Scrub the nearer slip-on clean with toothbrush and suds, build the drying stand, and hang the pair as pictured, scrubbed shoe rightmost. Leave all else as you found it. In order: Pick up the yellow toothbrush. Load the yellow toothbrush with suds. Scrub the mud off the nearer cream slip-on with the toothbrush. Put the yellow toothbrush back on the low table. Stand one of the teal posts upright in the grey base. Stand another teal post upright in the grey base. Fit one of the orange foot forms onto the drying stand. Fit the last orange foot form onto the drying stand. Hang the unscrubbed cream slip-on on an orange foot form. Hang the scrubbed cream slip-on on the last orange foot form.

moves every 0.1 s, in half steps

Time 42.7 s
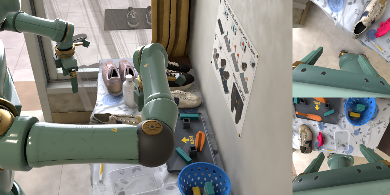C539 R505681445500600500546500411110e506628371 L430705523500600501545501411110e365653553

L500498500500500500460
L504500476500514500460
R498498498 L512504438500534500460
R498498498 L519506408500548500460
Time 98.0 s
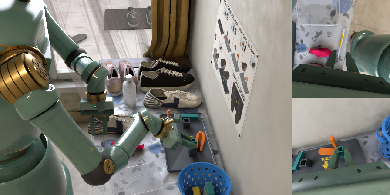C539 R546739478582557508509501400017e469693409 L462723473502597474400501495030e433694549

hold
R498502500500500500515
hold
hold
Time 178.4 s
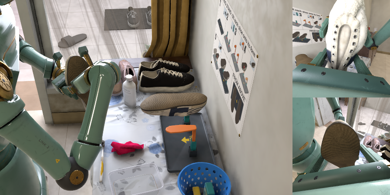C539 R445679496448552567567476571110e451697409 L451690495570489430434527430078e359698583

R498498500500500500460
R500498500500500500460
R500498500500500500460
R498500498500500500490
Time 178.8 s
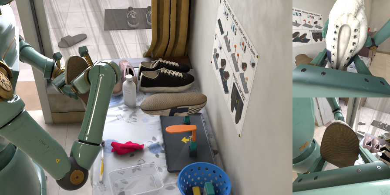C539 R445679497448552568567475570095e452697409 L451690495570489430434527430078e359698583

R498500500500500500490
R498500500500500500490
hold
hold
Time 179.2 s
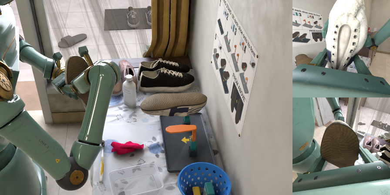C539 R445679497448552568567475570095e451697409 L451690495570489429434527430078e359697583

hold
hold
L500498500498500500530
hold
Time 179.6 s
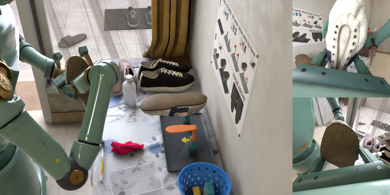C539 R445679497448552568567476570095e451697409 L451690495570489429434527430078e360697583

hold
hold
R500496500500500500500
hold
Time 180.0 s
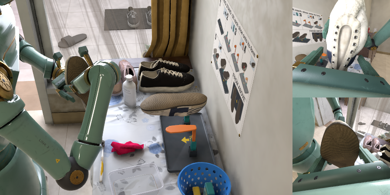C539 R445679497448553567567476570095e451697409 L451690495570488430434527430108e360697583

L484500514
R498498498 L460504538
L442508558
R500498500 L434510564
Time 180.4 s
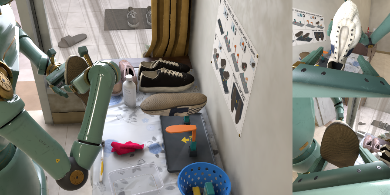C539 R445679497448553567567476570095e452697409 L444691502570489430434527430108e356688593

R510500500500500494500 L442508556
R524500498500502484500 L458504540
R544504496500504470500 L476502524
R566506494500504456500e516488504 L490500510
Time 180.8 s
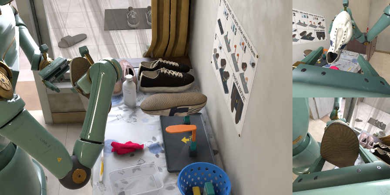C539 R452680496458560568563465569095e454696409 L434693512570489430434527430108e353674602

R578510495500504446500
R580512493498504442500
R576514489494504440500
R570518484490504440500e496506506
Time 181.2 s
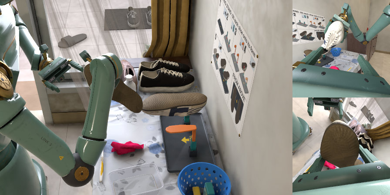C539 R469683494489574567545444569095e456694409 L434693512570488430434527430108e353674603

R562522482488502440500e484514510
R556526480484500442500e476520510
R548528478482500442500
R540532476478500444500
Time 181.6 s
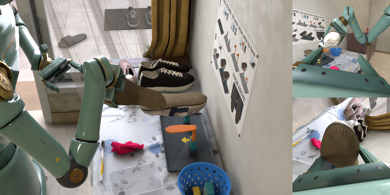C539 R481689490523578558520438576095e451698411 L434693512570488430434527430108e353674603

R532534472474500446500
R526536470472500446500
R518542468470502448500
R510546464468502450500
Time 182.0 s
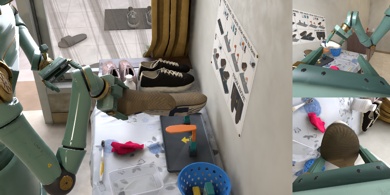C539 R486698483554574540499453588095e442703408 L434693512570488430434527430108e353674603

R504548462464502452500
R496550460462502454500
R490554460462504458500
R488556460462506462500
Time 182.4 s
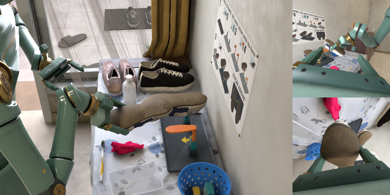C539 R486710475578560519491481598095e437703397 L434693512570488430434527430108e353674603

R492554466466506468500
R504548476476504478500
R512538486486502488500
R516526494494500494500
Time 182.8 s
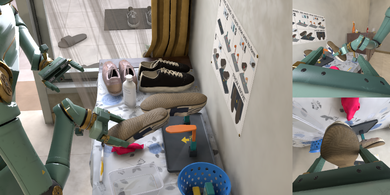C539 R487720471586551508492499600095e435702394 L434693512570488430434527430108e353674603

R512512500
hold
hold
R498498498
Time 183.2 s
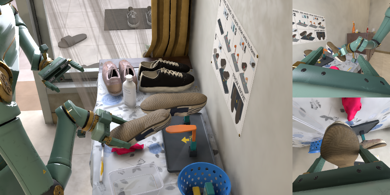C539 R488721471586550508491499600095e436702394 L434693512570488430434527430108e353674602

hold
R506504500
R520514502500500496500
R532522504500500494500
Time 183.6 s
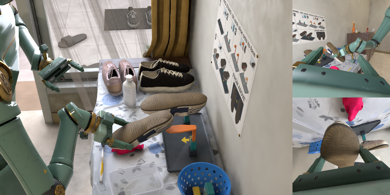C539 R491723471587549508492499600095e437701394 L434693512570488430434527430108e353674602

R536524504500500494500
R538518502
R540512502500500498500
R542504502500500498500
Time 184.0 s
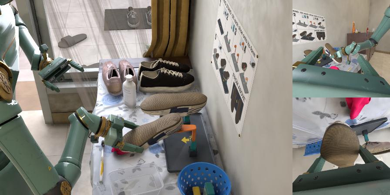C539 R500727472588546507492499600095e441700395 L434693512570488430434527430108e353674602

R542500504
R542498502
R538494502500498504500
R534490502500498510500e528484504
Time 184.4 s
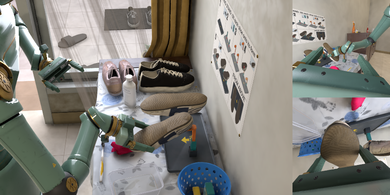C539 R509727472587548508491499600095e446697396 L434693512570488430434527430108e353674602

R530484504498500516500e530482508
R526480506498500524500
R524478506498500532500
R522480506498500538500
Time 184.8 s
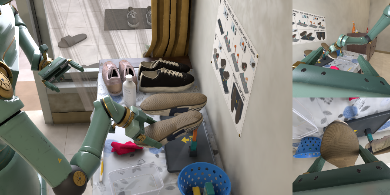C539 R515723474576565507491499600095e452694398 L434693512570488430434527430108e353674602

R522484506496500542500
R522488508496500542500
R524492506498500536500
R524494504500500524500
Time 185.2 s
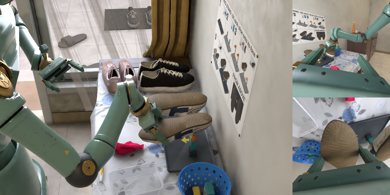C539 R520721475555584506491499600095e459690406 L434693512570488430434527430108e353674602

R518498502500500514500
R512502500500500506500
R506504500500500502500
R502502500
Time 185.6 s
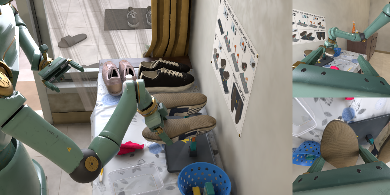C539 R522722475550586506491499600095e462688408 L434693512570488430434527430108e353674602

hold
hold
R498500500500500500515
hold
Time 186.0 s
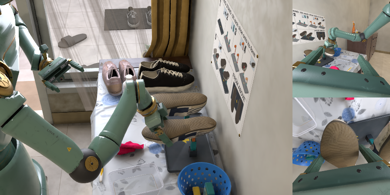C539 R522722475550586506491499600110e462688408 L434693512570488430434527430108e353674602

hold
hold
hold
hold
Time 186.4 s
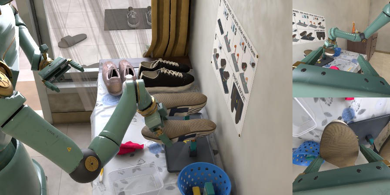C539 R522722475550586506491499600110e462688408 L434693512570488430434527430108e353674602

R490482498
R474452496
R464434488
R468432476
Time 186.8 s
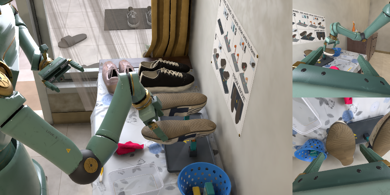C539 R516712474550586506491498600110e462688407 L434693512570488430434527430108e353674602

R484446454
R502462432
R517476416
R523482406
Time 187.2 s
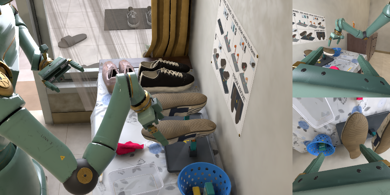C539 R518705459550586506491498600110e461684396 L434693512570488430434527430108e353674602

R525486406
R525486410e478478434
R520488426
R514490446
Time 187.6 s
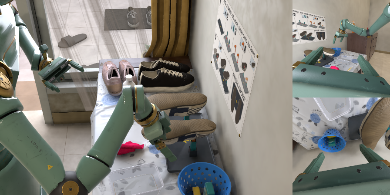C539 R522703442550586506491498600110e457679381 L434693512570488430434527430108e353674603

R508494468
hold
hold
R500498500
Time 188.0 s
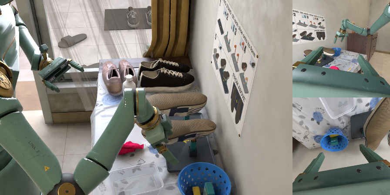C539 R523702438550586506491498600110e456678378 L434693512570488430434527430108e353674603

hold
hold
hold
hold
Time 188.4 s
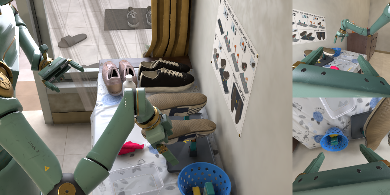C539 R524702438550586506491499600110e456678379 L434693512570488430434527430108e353674603

hold
hold
hold
hold
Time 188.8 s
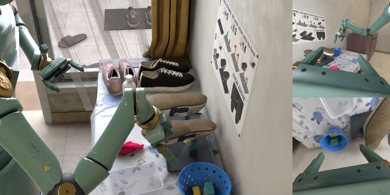C539 R524702438550586506491499600110e456678379 L434693512570488430434527430108e353674603

hold
hold
hold
hold
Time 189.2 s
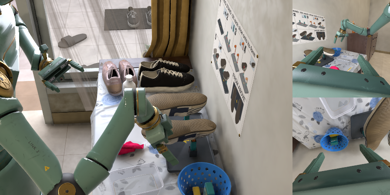C539 R524702438550586506491498600110e456678379 L434693512570488430434527430108e353674603

hold
hold
hold
hold
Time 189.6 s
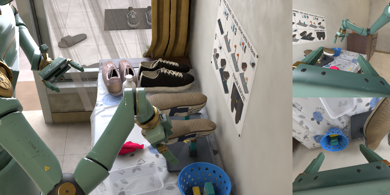C539 R524702438550586506491498600110e456678379 L434693512570488430434527430108e353674603

done
